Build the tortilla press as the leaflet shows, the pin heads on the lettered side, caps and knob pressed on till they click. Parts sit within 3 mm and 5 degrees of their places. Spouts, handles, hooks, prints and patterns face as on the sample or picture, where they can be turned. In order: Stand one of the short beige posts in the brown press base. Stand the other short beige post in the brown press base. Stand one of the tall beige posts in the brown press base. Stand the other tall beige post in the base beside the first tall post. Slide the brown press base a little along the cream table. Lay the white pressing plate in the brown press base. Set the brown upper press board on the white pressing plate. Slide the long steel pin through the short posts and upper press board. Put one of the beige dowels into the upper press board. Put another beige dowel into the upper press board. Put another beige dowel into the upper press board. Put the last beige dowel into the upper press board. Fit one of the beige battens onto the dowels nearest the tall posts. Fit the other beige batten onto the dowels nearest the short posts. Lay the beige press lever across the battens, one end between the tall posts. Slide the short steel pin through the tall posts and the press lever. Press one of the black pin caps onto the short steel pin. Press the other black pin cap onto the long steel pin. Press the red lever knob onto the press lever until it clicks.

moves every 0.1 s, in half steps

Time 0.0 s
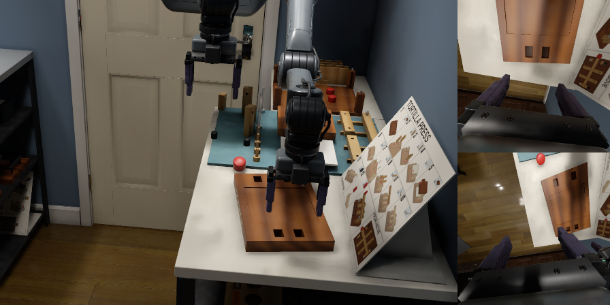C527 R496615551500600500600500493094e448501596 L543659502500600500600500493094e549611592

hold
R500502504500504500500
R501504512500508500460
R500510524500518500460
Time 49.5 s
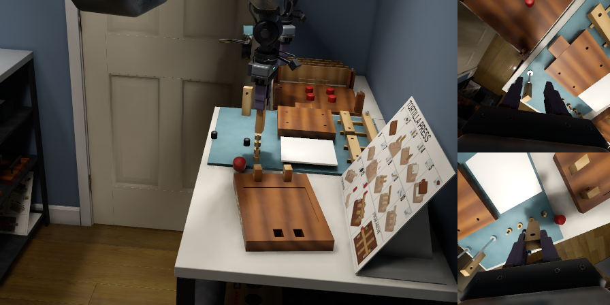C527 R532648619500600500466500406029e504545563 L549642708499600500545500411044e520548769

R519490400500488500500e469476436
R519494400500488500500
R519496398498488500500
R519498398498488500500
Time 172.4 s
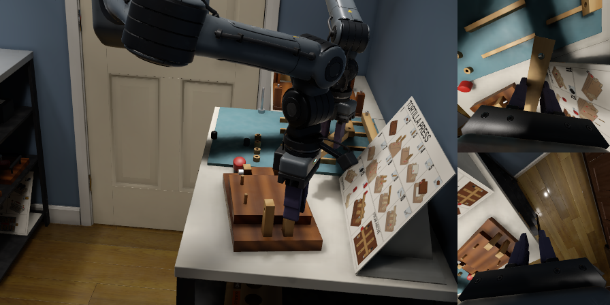C527 R537641471500600500458500409024e481546434 L575661589500600500580500440029e572555652

L436492414500538500500
L436492414498536500500e508500413
L438492416498536500500e503498410
L440492414500538500500e499496404
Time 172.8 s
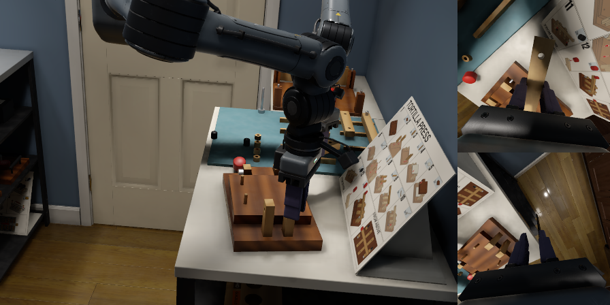C527 R538641471500600500458500409024e481545434 L562659570500600500560499420029e574554633

L436494416500538502500
L440490416500536500500
L440492416500536500500
L440498418500536500500
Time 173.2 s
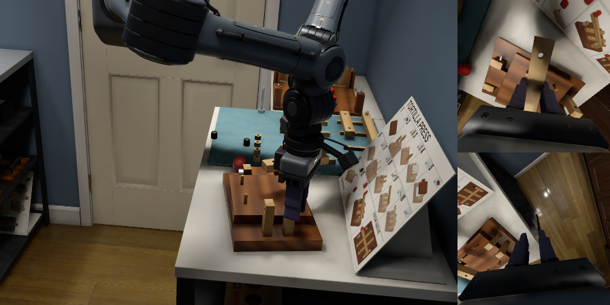C527 R538641471500600500458500409024e481546434 L547657551500600500534500406029e571555612

L445504426500532500500
L451516435498528500500
L460528447498524500500e472514440
L473534466500516500500
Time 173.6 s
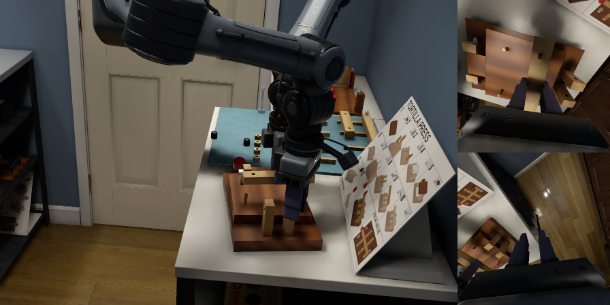C527 R538641471500600500458500409024e481546434 L536661537500600500512500401029e564558595

L489532483
L498520496
hold
hold
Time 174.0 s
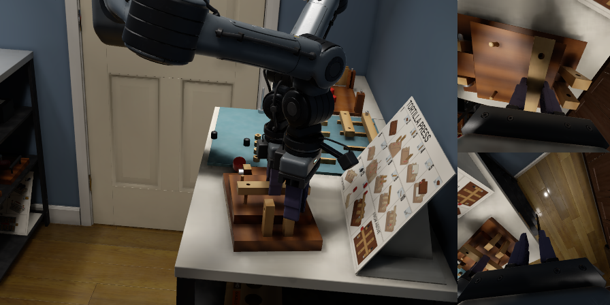C527 R538641471500600500458500409024e481546434 L535666535500600500510500400029e562561592

hold
L500500500500502500500
L496502498500504500500
L494506498500504500500
